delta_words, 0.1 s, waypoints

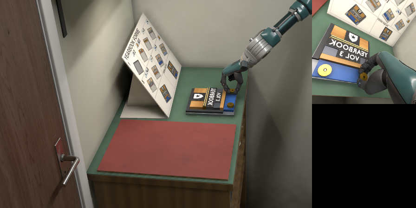R 206 1058 1770, 0 100 -1, -86 1 51, 14, tips 17 32 123, 24 57 124, 6 64 127, -10 43 56, -22 42 51. Base. Camera 1096, -5 52 85, 100 9 0

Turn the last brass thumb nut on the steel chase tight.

R right 3 down 2 away 2 cw 28 tipright 1 close 13t500510497i498494498m499484493r500500500l500500500 B501500500
